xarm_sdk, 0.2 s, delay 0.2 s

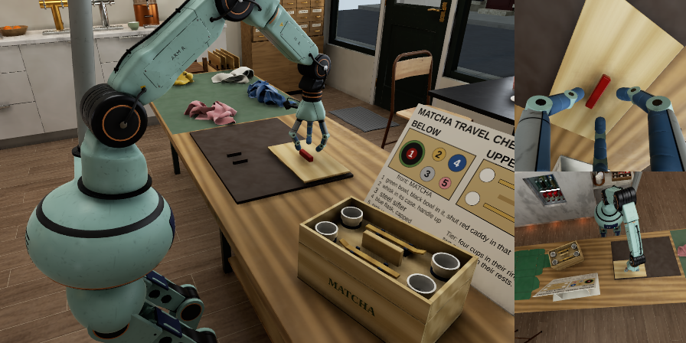R 538 112 70, -3 0 -100, 100 -2 -3, 55, tips 0 -35 147, 31 18 146, -31 18 147. Base. Camera -55 -878 583, 34 82 -47, 92 -39 -2
arm.set_servo_cartesian([537.6, 112.2, 69.6, -178.2, 0.3, 88.9])
arm.set_gripper_position(328)
arm.move_thumb(0.0, -35.5, 146.6)
arm.move_index(30.5, 18.0, 146.3)
arm.move_middle(-30.6, 17.7, 146.7)
base.move(0.0, 0.0, 0.0)

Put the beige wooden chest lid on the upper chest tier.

arm.set_servo_cartesian([536.2, 113.2, 53.6, -178.3, 0.3, 88.8])
arm.set_gripper_position(183)
arm.move_thumb(0.0, -22.3, 146.6)
arm.move_index(20.5, 12.0, 146.3)
arm.move_middle(-19.4, 11.3, 146.7)
